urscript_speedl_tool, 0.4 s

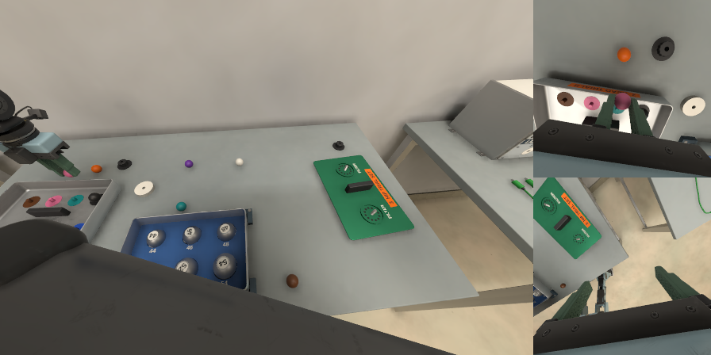R 461 137 105, 0 100 0, 97 0 -25, 110. L -571 386 335, 0 100 0, 100 0 -1, 26. Base. Camera 1287, 0 78 63, 100 0 0

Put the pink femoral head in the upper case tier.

speedl(in_tool([0.000, 0.000, 0.000, 0.00, 0.00, 0.00]), a=5) # right
rq_move(0) # right
speedl(in_tool([0.000, 0.000, 0.000, 0.00, 0.00, 0.00]), a=5) # left
rq_move(255) # left
set_base([-0.031, 0.045, 0.218])
